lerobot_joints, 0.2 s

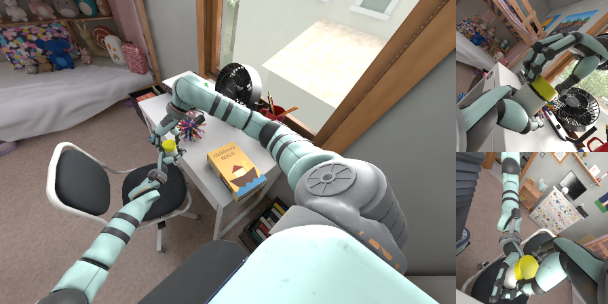R joints 49 45 -26 92 114 -98 -12, 515 -172 884, -4 0 -100, 17 99 -1, 39, tips 12 14 104, 18 66 106, 3 65 105. L joints 46 0 -52 55 5 16 111, 508 -210 832, -10 -99 6, -99 11 5, 0, tips 14 -30 105, 19 -40 95, 5 -31 86. Torso joints 220. Camera 133 -55 1336, 41 -46 -79, -65 -75 10
{"right_j1.pos": 49.2, "right_j2.pos": 45.0, "right_j3.pos": -26.4, "right_j4.pos": 91.9, "right_j5.pos": 114.5, "right_j6.pos": -98.4, "right_j7.pos": -11.8, "right_grip.pos": 48, "right_thumb_x.pos": 12.4, "right_thumb_y.pos": 13.8, "right_thumb_z.pos": 104.5, "right_index_x.pos": 18.3, "right_index_y.pos": 65.6, "right_index_z.pos": 105.6, "right_middle_x.pos": 3.0, "right_middle_y.pos": 65.2, "right_middle_z.pos": 105.4, "left_j1.pos": 46.4, "left_j2.pos": 0.3, "left_j3.pos": -52.4, "left_j4.pos": 55.4, "left_j5.pos": 4.5, "left_j6.pos": 16.4, "left_j7.pos": 111.1, "left_grip.pos": 0, "left_thumb_x.pos": 13.7, "left_thumb_y.pos": -29.6, "left_thumb_z.pos": 105.0, "left_index_x.pos": 18.5, "left_index_y.pos": -39.8, "left_index_z.pos": 94.7, "left_middle_x.pos": 4.8, "left_middle_y.pos": -30.5, "left_middle_z.pos": 86.3, "t1.pos": 220.3}

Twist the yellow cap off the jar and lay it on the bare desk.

{"right_j1.pos": 56.3, "right_j2.pos": 41.2, "right_j3.pos": -29.6, "right_j4.pos": 78.6, "right_j5.pos": 132.1, "right_j6.pos": -115.7, "right_j7.pos": -30.3, "right_grip.pos": 30, "right_thumb_x.pos": 14.5, "right_thumb_y.pos": 36.1, "right_thumb_z.pos": 99.5, "right_index_x.pos": 17.7, "right_index_y.pos": 49.8, "right_index_z.pos": 102.6, "right_middle_x.pos": 3.4, "right_middle_y.pos": 56.8, "right_middle_z.pos": 103.4, "left_j1.pos": 46.7, "left_j2.pos": 0.4, "left_j3.pos": -52.8, "left_j4.pos": 54.9, "left_j5.pos": 4.6, "left_j6.pos": 16.9, "left_j7.pos": 111.5, "left_grip.pos": 0, "left_thumb_x.pos": 15.5, "left_thumb_y.pos": -51.9, "left_thumb_z.pos": 98.0, "left_index_x.pos": 16.5, "left_index_y.pos": -32.6, "left_index_z.pos": 91.1, "left_middle_x.pos": 6.1, "left_middle_y.pos": -23.3, "left_middle_z.pos": 80.0, "t1.pos": 221.0}
